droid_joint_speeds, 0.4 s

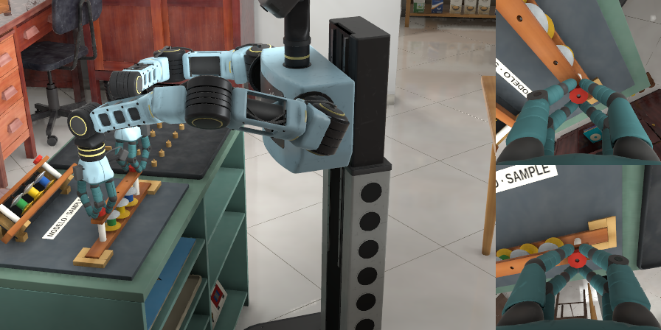R joints 83 39 -77 105 87 -99 -166, 454 -125 113, -1 0 -100, -63 -78 0, 6, tips 19 -13 131, 19 9 131, -19 8 131, -19 -9 131. L joints 116 10 -130 68 -52 72 159, 562 86 112, 0 0 -100, -47 89 0, 3, tips 19 9 132, 19 -10 132, -19 -8 131, -19 9 131. Torso joints 599. Base. Camera 602 1657 947, -22 -87 -43, -97 26 -2

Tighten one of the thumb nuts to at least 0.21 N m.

[0.00, 0.00, 0.00, 0.00, 0.00, 0.00, 0.00, 1.00, 0.000, 0.032, -0.015, 0.000, -0.037, -0.023, 0.000, -0.036, -0.022, 0.000, 0.037, -0.023, 0.00, 0.00, 0.00, 0.00, 0.00, 0.00, 0.00, 1.00, 0.000, -0.031, -0.009, 0.000, 0.040, -0.017, 0.000, 0.027, -0.017, 0.000, -0.029, -0.016, 0.000, 0.000, 0.000, 0.000]
